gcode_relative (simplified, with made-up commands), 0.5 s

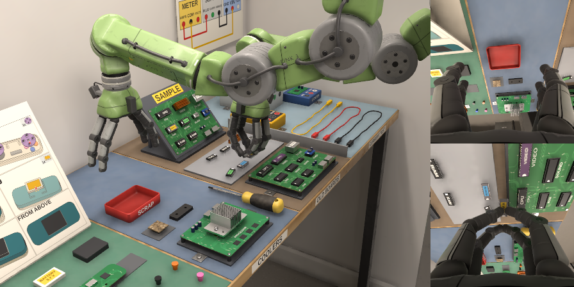R 416 44 77, 0 14 -99, -100 -7 -1, 0, tips 18 -4 146, 18 12 147, -18 6 146, -18 -5 146. L 530 330 150, 0 0 -100, 0 -100 0, 126, tips 18 74 147, 18 -74 147, -18 -74 147, -18 74 147. Base. Camera -306 954 647, 61 -67 -43, -75 -66 -3

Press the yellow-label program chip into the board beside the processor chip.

T1 G91 G1 X-77.3 Y-1.3 Z-11.5 A-0.1 B-0.3 C2.4 S0.0
T2 G91 G1 X-0.1 Y-0.3 Z0.1
